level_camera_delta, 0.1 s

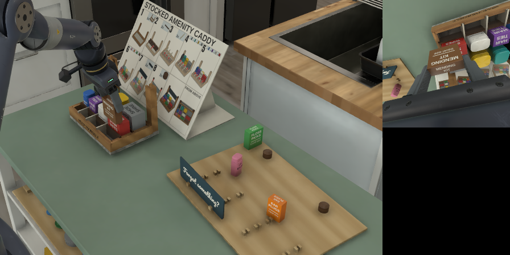R -215 804 1233, 21 97 16, -63 1 78, 65. Base. Camera 963, 0 59 81, 100 0 0

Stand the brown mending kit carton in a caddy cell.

R482508510501500500498 B500500500
